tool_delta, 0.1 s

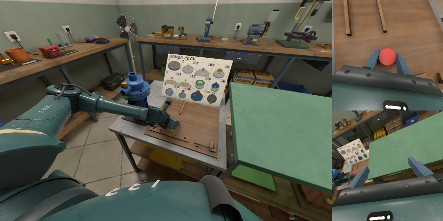R 535 14 -84, 26 50 82, 92 14 -38, 110. L 48 471 422, 47 72 51, 73 0 -68, 46. Base. Head 20 42. Camera 497, 0 68 74, 100 0 0

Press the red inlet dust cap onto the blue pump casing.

L503500497500500500490 B500500500 E499500
